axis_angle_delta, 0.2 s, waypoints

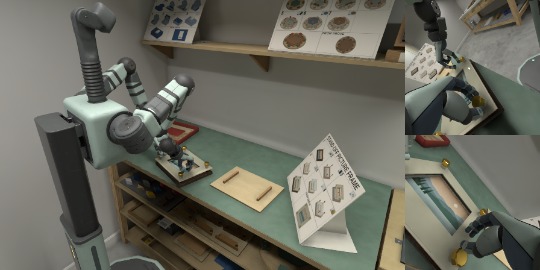R 375 -99 930, 1 0 -100, 100 -9 1, 16, tips 13 24 104, 20 53 105, 5 53 105, -8 34 55. L 372 113 927, 0 1 -100, 0 100 1, 20, tips 12 -23 104, 19 -56 105, 5 -56 104, -9 -34 53. Base. Camera -276 -909 1617, 62 65 -43, 72 -69 -1

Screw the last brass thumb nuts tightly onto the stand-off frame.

right position: -0.6 -0.2 -0.4; rotation: -0.32 0.85 0.41 0.4; gripper: 3.4; thumb: -0.5 -1.8 0.1; index: 0.0 0.0 0.0; middle: 0.0 0.0 0.0; ring: 0.0 0.0 0.0
left position: -0.1 -0.1 0.1; rotation: -0.38 -0.77 -0.52 0.1; gripper: 0.5; thumb: 0.2 -1.2 -0.3; index: -0.1 0.7 -0.2; middle: 0.0 0.5 -0.1; ring: 0.0 0.0 -0.1
